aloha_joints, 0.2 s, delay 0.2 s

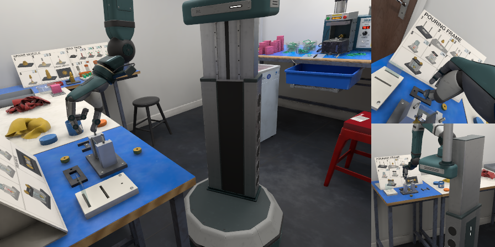R joints 19 63 108 -41 12, 602 -167 938, 25 5 -97, 85 -48 20, 9, tips 15 30 124, 15 64 125, 6 44 74. Torso joints 858. Base. Camera 969 345 1164, -80 -46 -39, -46 88 -10
[0.338, 1.108, 1.884, -0.710, 0.213, 0.09, 0.015, 0.030, 0.124, 0.015, 0.064, 0.125, 0.006, 0.044, 0.074, 0.858, 0.000, 0.000, 0.000]

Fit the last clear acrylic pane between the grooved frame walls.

[0.248, 1.265, 1.773, -1.055, 0.234, 0.09, 0.015, 0.030, 0.124, 0.016, 0.064, 0.125, 0.006, 0.044, 0.074, 0.858, 0.000, 0.000, 0.000]
